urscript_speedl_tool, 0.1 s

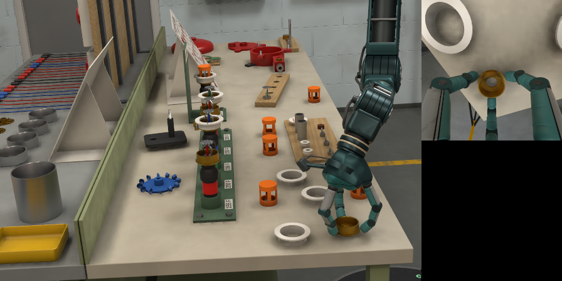R 238 646 1186, 0 100 0, 82 0 58, 57, tips 0 -37 152, 32 18 152, -32 18 153. Base. Camera 668, -2 35 94, 100 7 0

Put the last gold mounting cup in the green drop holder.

speedl(in_tool([0.000, 0.000, 0.000, 0.00, 0.00, 0.00]), a=5)
rq_move(165)
set_thumb([0.000, 0.051, -0.001])
set_index([-0.044, -0.021, -0.001])
set_middle([0.044, -0.031, -0.001])
set_base([0.000, 0.000, 0.00])
